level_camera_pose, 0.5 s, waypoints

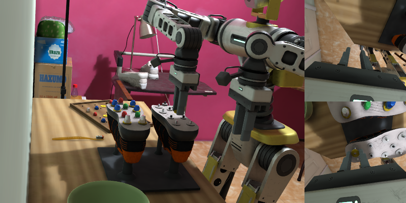R 118 332 1074, 0 100 0, -28 0 96, 24. L 249 302 849, 0 100 0, -26 0 97, 30. Base. Camera 1350, 3 28 96, 99 -12 0
R529583519500600500472500596024 L562576462500600500474500597030 B500500500

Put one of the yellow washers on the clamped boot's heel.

R529586519500600500473500596022
